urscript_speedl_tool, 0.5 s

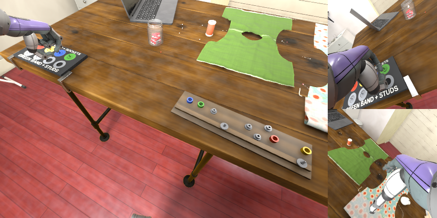R 421 43 239, 0 100 0, 20 0 98, 96, tips 15 -12 123, 21 106 124, 4 106 125, -13 107 122. L -360 302 432, 2 100 6, -38 7 -92, 1, tips 18 -35 107, 19 -59 108, 6 -43 74, -10 -40 66. Base. Head 11 55. Camera 354, 0 82 57, 100 0 0

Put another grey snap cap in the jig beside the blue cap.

speedl(in_tool([0.000, 0.000, 0.000, 0.00, 0.00, 0.00]), a=5) # right
rq_move(0) # right
set_thumb([0.000, 0.000, 0.000]) # right
set_index([0.000, 0.000, 0.000]) # right
set_middle([0.000, 0.000, 0.000]) # right
set_ring([0.000, 0.000, 0.000]) # right
speedl(in_tool([0.234, 0.008, 0.000, 0.01, 0.03, 0.28]), a=5) # left
rq_move(251) # left
set_thumb([0.000, 0.000, 0.000]) # left
set_index([0.000, 0.000, 0.000]) # left
set_middle([0.000, 0.000, 0.000]) # left
set_ring([0.000, 0.000, 0.000]) # left
set_base([0.000, 0.000, 0.000])
set_head([0.00, 0.00])
